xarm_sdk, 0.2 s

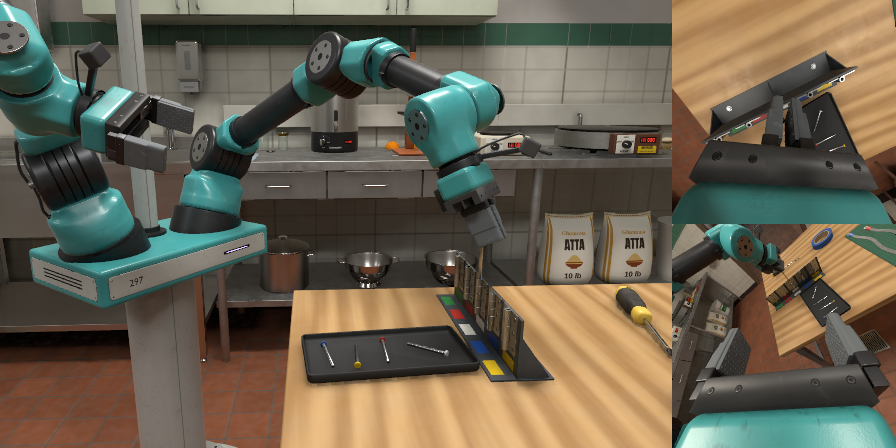R 482 -300 301, 79 55 -29, 41 -81 -42, 94. L 838 -20 156, 47 2 -88, 5 -100 1, 8. Camera 1086 -762 355, -56 79 -24, 82 58 0
right.set_servo_cartesian([482.4, -300.0, 301.4, -124.5, -59.5, -24.6])
right.set_gripper_position(850)
left.set_servo_cartesian([837.6, -20.3, 156.3, 179.6, -28.0, 3.2])
left.set_gripper_position(69)

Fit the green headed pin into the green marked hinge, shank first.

left.set_servo_cartesian([837.6, -20.3, 161.8, 179.7, -28.0, 3.1])
left.set_gripper_position(0)
